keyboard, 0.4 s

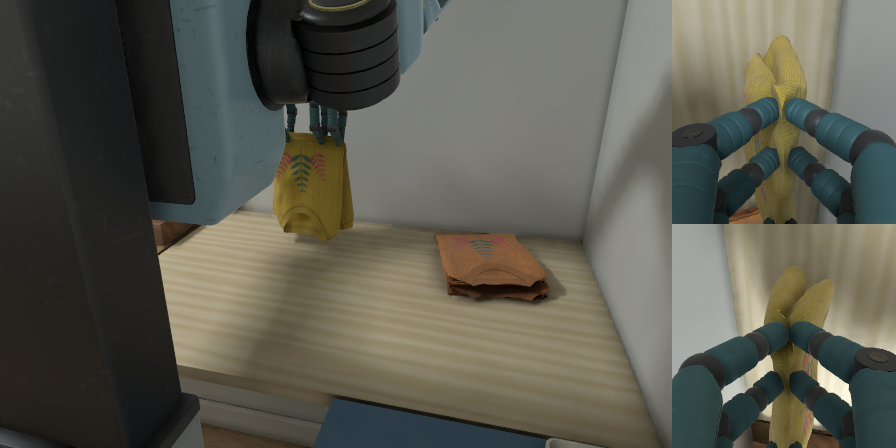R -14 212 1001, 7 97 21, -29 22 -93, 0, tips 19 -5 131, 19 11 133, -19 10 132, -19 -7 131. L -123 212 1036, 6 97 22, 29 -23 93, 0, tips 19 7 131, 19 -9 132, -19 -9 131, -19 9 132. Base. Camera 465, -1 38 93, 100 2 0

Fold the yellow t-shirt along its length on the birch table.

R> d1 f2 w5 L> d1 f2 w5 x1
